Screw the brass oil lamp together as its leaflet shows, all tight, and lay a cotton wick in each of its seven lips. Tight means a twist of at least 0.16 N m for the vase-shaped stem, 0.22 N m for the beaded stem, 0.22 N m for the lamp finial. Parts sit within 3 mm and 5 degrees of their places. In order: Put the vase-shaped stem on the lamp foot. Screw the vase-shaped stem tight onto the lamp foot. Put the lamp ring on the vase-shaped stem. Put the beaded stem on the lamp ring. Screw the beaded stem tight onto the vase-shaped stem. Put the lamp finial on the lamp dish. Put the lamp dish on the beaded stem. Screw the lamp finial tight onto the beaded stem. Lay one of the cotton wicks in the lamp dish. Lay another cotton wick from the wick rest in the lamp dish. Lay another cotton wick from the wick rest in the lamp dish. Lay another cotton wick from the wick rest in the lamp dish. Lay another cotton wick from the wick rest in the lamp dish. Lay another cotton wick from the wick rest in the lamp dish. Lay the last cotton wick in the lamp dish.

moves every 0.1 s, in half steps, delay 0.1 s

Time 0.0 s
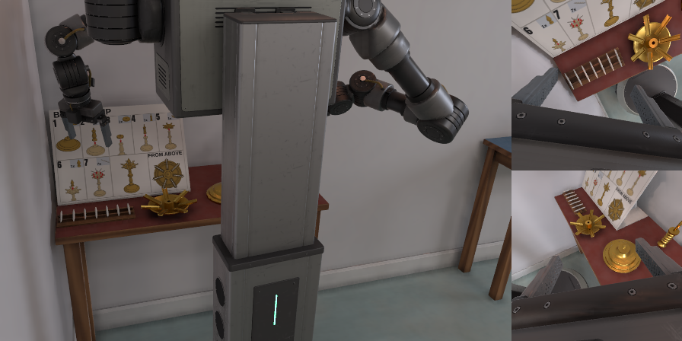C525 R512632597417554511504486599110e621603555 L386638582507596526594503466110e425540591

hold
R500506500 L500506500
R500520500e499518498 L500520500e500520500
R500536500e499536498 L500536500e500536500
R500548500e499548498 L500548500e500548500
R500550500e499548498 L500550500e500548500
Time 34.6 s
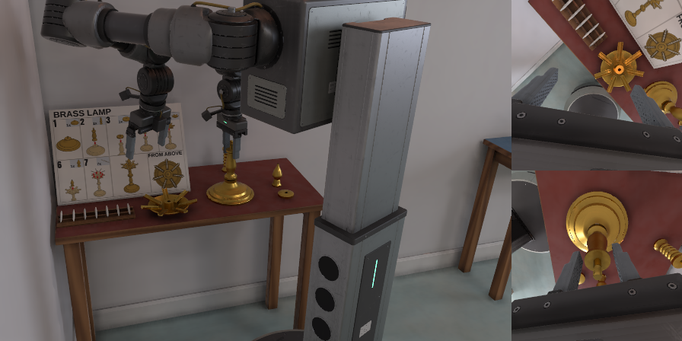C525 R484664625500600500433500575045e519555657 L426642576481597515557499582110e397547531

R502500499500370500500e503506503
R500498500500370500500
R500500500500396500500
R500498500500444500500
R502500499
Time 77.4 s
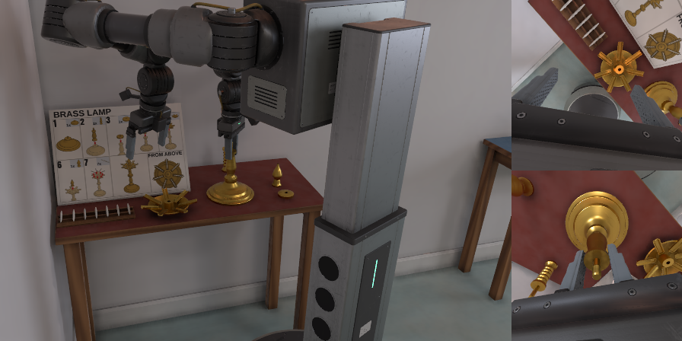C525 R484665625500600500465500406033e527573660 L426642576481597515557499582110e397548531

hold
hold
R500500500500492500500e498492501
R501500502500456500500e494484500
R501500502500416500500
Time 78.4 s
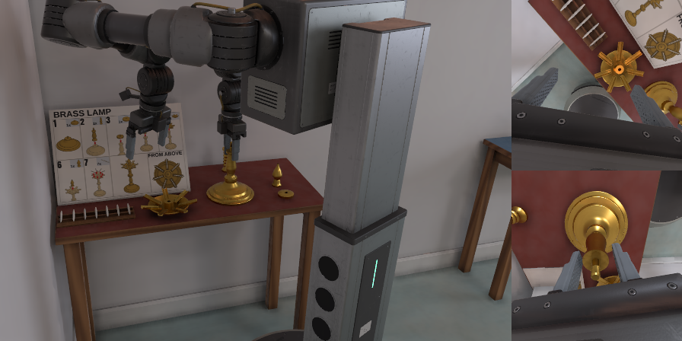C525 R484665625500600500564500423045e524566660 L426642576481597515557499582110e397548531

R502500499500392500500
R501500502500428500500e490482495
hold
hold
R500498500
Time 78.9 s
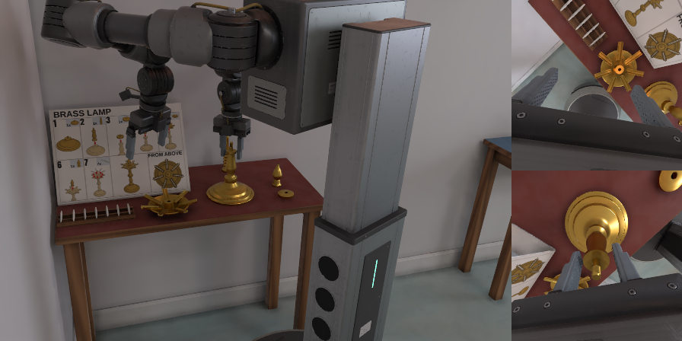C525 R484665625500600500594500465045e522562659 L426642576481597515557499582110e397548531

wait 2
R500500500500500500460
R500500500500500500460
R500500500500500500460
R500500500500500500466
R500500500500506500500
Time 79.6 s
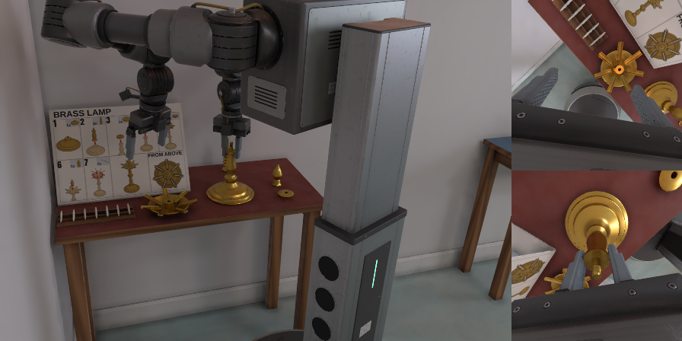C525 R484665625500600500594500465033e522562659 L426642576481597515557499582110e397548531

R500500500500534500500
R500500500500568500500
R500500500500590500500
R502500499501594502500e510522503
R502500499500594500500
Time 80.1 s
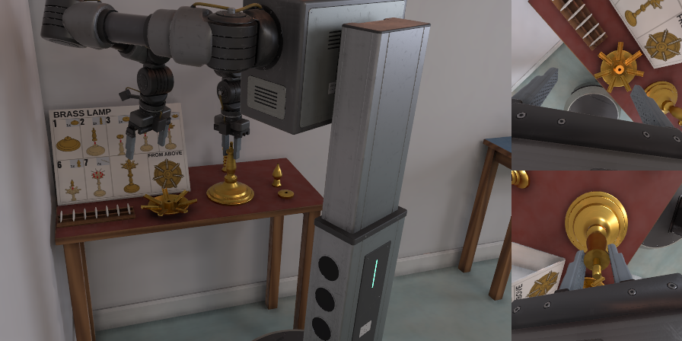C525 R484665625500600500574500433033e524565660 L426642576481597515557499582110e397548531

R502500499500596500500
R501502497500594500500e506520500
R502502499500588500500
R501502497498576501500
R502502499497560499500
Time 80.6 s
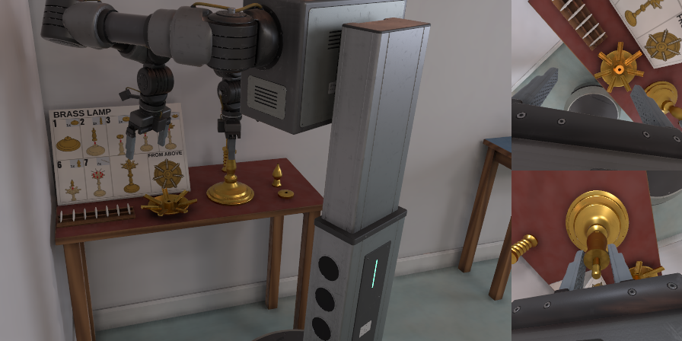C525 R484665625500600501506501400033e526570660 L426642576481597515557499582110e397548531

R499500498500544500500
R501500497500534500500
R499500498500524500500
R501500497500516500500
R501500497500512500500
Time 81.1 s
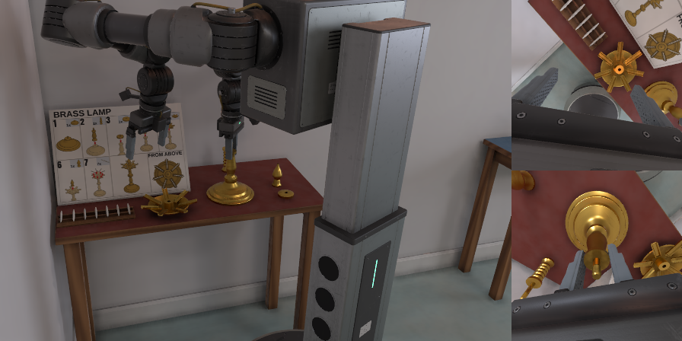C525 R484665625500600500469500405033e527573660 L426642576481597515557499582110e397548531

hold
R501500497500504500500
hold
hold
R499500498500500500513
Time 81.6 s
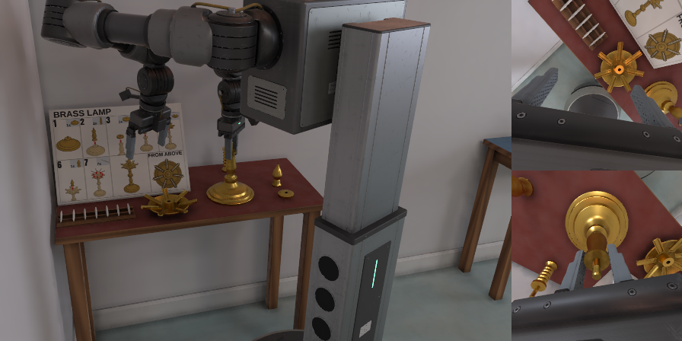C525 R484665625500600500465500406033e527573661 L426642576481597515557499582110e397548531

hold
hold
hold
R501500502500494500500
R501500502500456500500e494486500
R501500502500416500500
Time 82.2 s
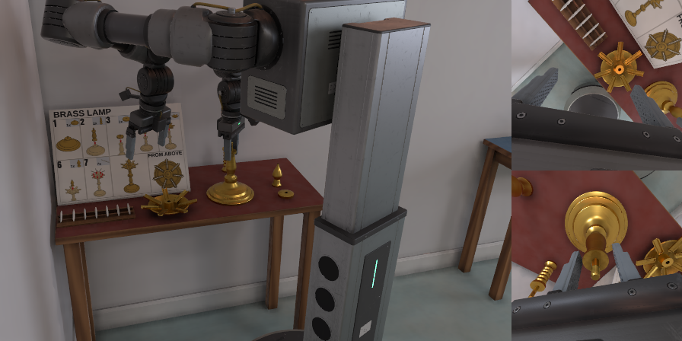C525 R484665625500600500468500405046e527572661 L426642576481597515557499582110e397548531

R500500500500392500500
R501500497500386500500
R499498498500384500500e486468497
R502500499502386499500
R501500502502386499500
